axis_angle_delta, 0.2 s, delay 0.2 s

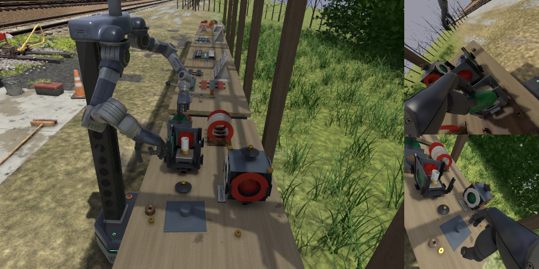R 294 -572 302, 0 0 -100, 87 50 0, 58, tips 15 10 124, 24 83 125, 6 83 125, -10 40 66, -21 39 59. L 340 70 182, 0 -10 -99, -2 99 -10, 1, tips 15 -41 124, 24 -57 125, 7 -57 125, -10 -43 56, -22 -42 51. Base. Camera 480 -1352 841, 0 87 -48, 100 3 5

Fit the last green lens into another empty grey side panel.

right position: 0.0 0.0 0.0; gripper: 5.7; thumb: 0.0 0.0 0.0; index: 0.0 0.0 0.0; middle: 0.0 0.0 0.0; ring: 0.0 0.0 0.0; little: 0.0 0.0 0.0
left position: 0.0 -0.6 -1.7; gripper: 0.0; thumb: 1.1 -5.3 -4.2; index: -0.7 3.1 -1.8; middle: -0.3 2.8 -1.9; ring: 0.0 0.1 0.0; little: 0.0 0.0 0.0
base: 0.0 0.0 0.0
